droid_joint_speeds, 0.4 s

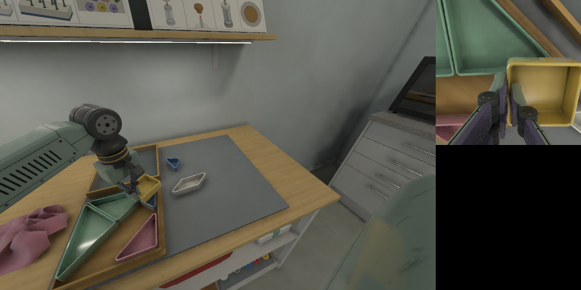R joints -63 106 68 118 66 101 91, 616 1 92, 1 0 -100, 48 -88 1, 3. Torso joints 575. Base. Camera 229 -50 473, 68 -47 -56, -57 -82 0

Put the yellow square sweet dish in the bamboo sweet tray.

[-0.49, -0.02, -0.10, 0.40, -0.11, -0.09, 0.00, 1.00, 0.002, 0.000, 0.000, 0.000]
